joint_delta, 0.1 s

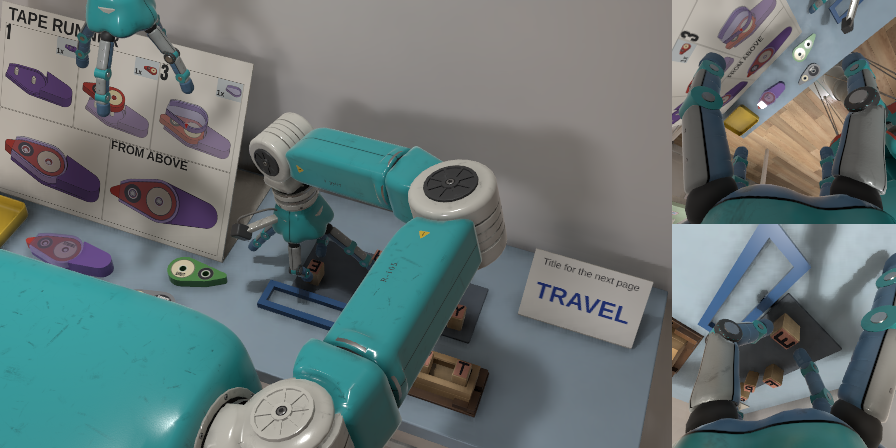R joints 91 34 -90 88 -89 83 -107, 476 -118 841, -1 -17 -98, 100 -3 0, 33, tips 0 -23 123, 96 0 109, 0 24 123, -96 0 109. L joints 121 46 -84 83 -57 97 -27, 451 105 1140, 0 0 -100, 0 -100 0, 126, tips 0 73 123, 73 0 123, 0 -73 123, -73 0 123. Torso joints 387. Camera -290 -435 1809, 64 24 -73, 35 -94 0

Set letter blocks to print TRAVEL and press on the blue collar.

R493496496497492493501499t500500500i500500500m500499500r501500500
